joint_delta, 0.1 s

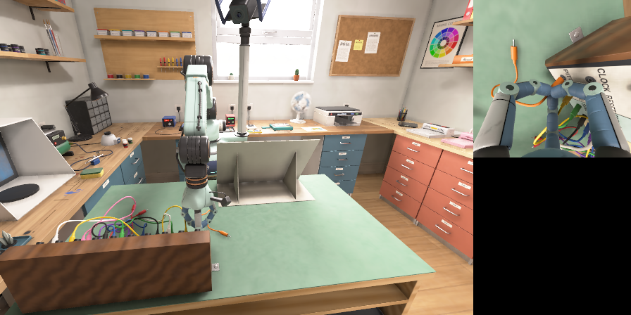R joints 2 50 75 0 48 58, 611 -26 895, 4 0 -100, 50 -87 2, 1, tips 0 -9 133, 5 3 130, -8 6 133. Torso joints 307. Base. Camera 1140 12 1339, -92 13 -38, 13 99 1

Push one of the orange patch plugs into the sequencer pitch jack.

R499516479500505500511t500519484i481489481m524485475 B500500500
